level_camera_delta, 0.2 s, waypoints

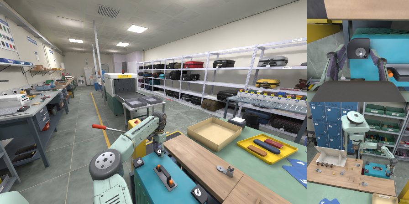R 36 515 573, 0 100 0, 54 0 -84, 68. Base. Head 37 17. Camera 534, 0 29 96, 100 0 0

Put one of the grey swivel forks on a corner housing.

R505481498500502500500 B500500500
